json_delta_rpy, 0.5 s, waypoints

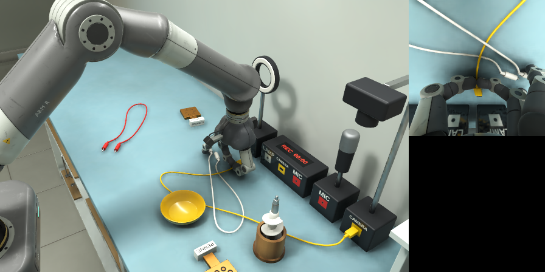R 678 166 7, 2 5 -100, -21 98 4, 0, tips 0 -13 157, 30 108 169, 0 9 159, -30 107 170. Base. Camera 317 -576 689, 28 77 -57, 94 -34 0

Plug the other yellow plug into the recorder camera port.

{"arm": {"position": {"x": 0.8, "y": -1.6, "z": 20.2}, "rotation": {"roll": -1.0, "pitch": -0.2, "yaw": 0.0}, "thumb": {"thumb_x": 0.0, "thumb_y": 5.3, "thumb_z": -2.6}, "index": {"index_x": 0.0, "index_y": -12.3, "index_z": 7.0}, "middle": {"middle_x": 0.0, "middle_y": -8.8, "middle_z": -4.1}, "ring": {"ring_x": 0.0, "ring_y": -7.7, "ring_z": 4.4}}}
